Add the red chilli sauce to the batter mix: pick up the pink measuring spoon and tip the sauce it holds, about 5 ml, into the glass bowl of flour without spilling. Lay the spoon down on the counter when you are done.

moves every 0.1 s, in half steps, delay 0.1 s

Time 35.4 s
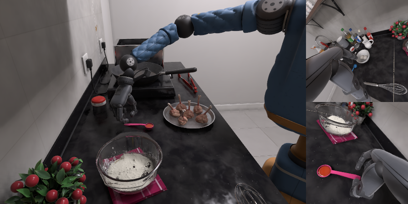C527 R474602406525597493443508418013t517526607i526566608m506544575r487541566e533522470 L561516307500600500565500576096t517513622i529394623m506393625r482393621e646486291

R504506500t500501500i500498500r500499500
R504506500t500499501i500501501m500500501r500500501
R502506499i500501500m500500501
R502506499
R503506501
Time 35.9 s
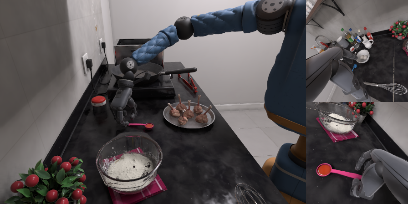C527 R474604406525597493443508418012t517526608i526566609m506544575r487540567e533524469 L561516307500600500565500576096t517513622i529394623m506393625r482393621e646486291

R504506500
R503504498
R503504501
R503506501
R503506501
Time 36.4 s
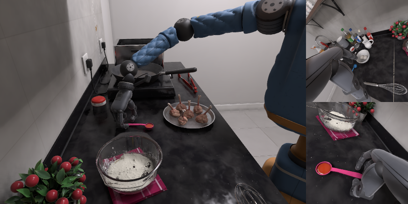C527 R474607406525597493443508418013t517526608i526566609m506544575r487540567e533526468 L561516307500600500565500576096t517513622i529394623m506393625r482393621e646486291

R503506501
R503506501
R504508502
R503496501i500501501
hold
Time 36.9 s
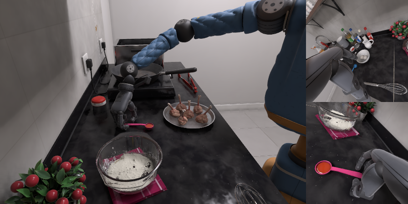C527 R474608406524597492443508418013t518526608i526566608m506544575r487540567e533527467 L561515307500600500565500576096t517513622i529394623m506393625r482393621e646486291

Ri500501501
hold
hold
hold
Rt500504499i500497500
Rt500505499i500495500
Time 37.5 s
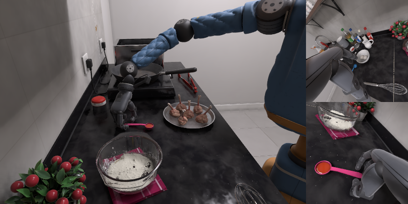C527 R474608406524597493443508418013t517526608i526566609m506544575r487540567e533526467 L561516307500600500565500576096t517513622i529394623m506393625r482393621e646486291

hold
Rt500503500i500495500
Ri500495500
Ri500495500
Rt500502500i500495500
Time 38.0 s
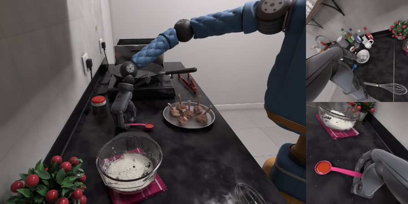C527 R474608406525597493443508418004t518531607i525560609m506544575r487540567e533526467 L561516307500600500565500576096t517513622i529394623m506393625r482393621e646486291

Rt500503500i500495500
Rt500504500i500495500
Rt500500499i500500499
Rt500502498i500498498m500500498r500500498
Rt501503498m500500497r500500497
Rt501504499i500496499
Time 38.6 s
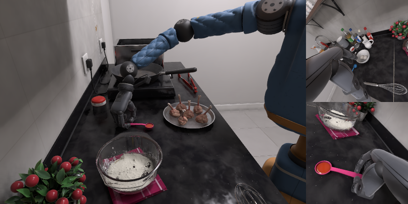C527 R474608406525597493443509418001t517533607i525555608m506544574r487540566e533526467 L561516307500600500565500576096t517513622i529394623m506393625r482393621e646486291

Rm500500497r500500497
Rm500500497r500500497
Rm500500497
Ri500497498m500500497r500500497
hold
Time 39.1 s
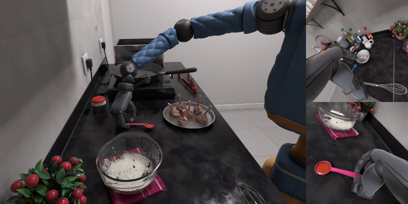C527 R474608406525597493443508418000t517533607i525555609m506544569r487540562e533526467 L561516307500600500565500576096t517513622i529394623m506393625r482393621e646486291

R506496501502500496500m500500497r500501498
R503492501505500492500
R502486499505500490500t500503499r500501499
R502478499505500490500t500501499i500498499r500501500
R503474501503500493500m500500501r500500501
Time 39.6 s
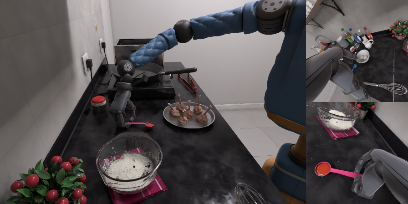C527 R474606406531595496444515419000t517533607i525554608m506544566r487541559e532527465 L561516307500600500565500576096t517513622i529394623m506393625r482393621e646486291

R503470501502500496500i500499500m500500502
R503466501t501503500i500498500
R503468501
R503480501
hold
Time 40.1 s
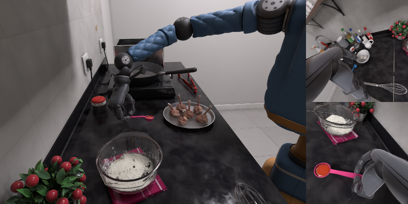C527 R474599406533594498444517419000t517534608i525553609m506544568r487541560e532524466 L561516307500600500565500576096t517513622i529394623m506393625r482393621e646486291

hold
hold
R504494500
R503484498
R502468496498502501500
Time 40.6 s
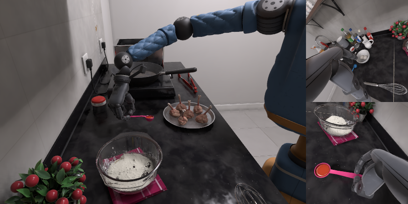C527 R474599406533594498444518419000t517534608i525553609m506544568r487541560e532524466 L561516307500600500565500576096t517513622i529394623m506393625r482393621e646486291

R501446487498508501500
R500432474500514500500
R497434454500520500500
R493444436500524500500
R493460422500522500500
